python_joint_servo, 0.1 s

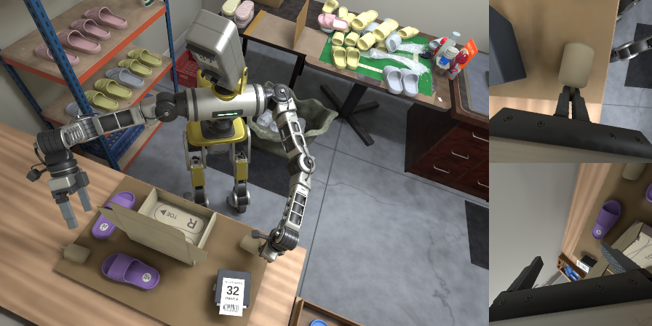R joints 20 78 22 101 86 -89 -83, 442 -480 1151, 69 12 -71, -72 1 -70, 110. L joints 73 8 -68 43 -102 93 -99, 557 70 860, -16 -18 -97, -75 66 0, 7. Torso joints 395. Base. Camera 829 -189 1912, -53 22 -82, 22 97 11
right.servo_j([0.350, 1.364, 0.380, 1.756, 1.494, -1.545, -1.455])
right.gripper.move(0.110)
left.servo_j([1.276, 0.135, -1.189, 0.749, -1.776, 1.620, -1.728])
left.gripper.move(0.007)
torso.move(0.395)
base.move(0.000, 0.000, 0.000)

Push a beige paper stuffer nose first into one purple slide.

right.servo_j([0.344, 1.346, 0.361, 1.705, 1.491, -1.539, -1.266])
left.servo_j([1.279, 0.136, -1.186, 0.746, -1.775, 1.618, -1.706])
left.gripper.move(0.000)
